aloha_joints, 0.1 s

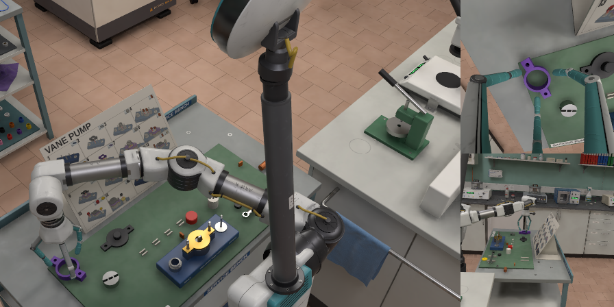R joints 113 -16 -96 44 -76 92 14, 588 256 46, 0 0 -100, -71 -70 0, 78, tips 0 -45 199, 39 23 199, -39 23 199. Torso joints 209. Camera -281 596 1375, 45 -53 -72, -73 -68 5
[1.969, -0.275, -1.670, 0.761, -1.324, 1.608, 0.250, 0.44, 0.000, -0.045, 0.199, 0.039, 0.023, 0.199, -0.039, 0.023, 0.199, 0.209]

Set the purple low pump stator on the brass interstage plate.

[1.947, -0.269, -1.682, 0.782, -1.335, 1.584, 0.262, 0.45, 0.000, -0.045, 0.199, 0.039, 0.023, 0.199, -0.039, 0.023, 0.199, 0.209]
